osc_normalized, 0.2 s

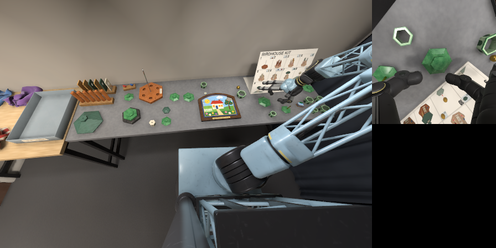R 562 -457 93, 17 13 -98, 66 72 22, 45, tips 0 -35 157, 30 123 159, 0 33 160, -30 124 157. Base. Head -2 63. Camera 3 201 804, 45 -1 -89, -3 -100 0

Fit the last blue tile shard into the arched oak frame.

[-0.015, -0.350, -0.029, -0.033, 0.002, -0.430, 0.41, 0.000, 0.000, 0.000, 0.000, 0.000, 0.000, 0.000, 0.000, 0.000, 0.000, 0.000, 0.000, 0.000, 0.000, 0.000, 0.000, 0.000]
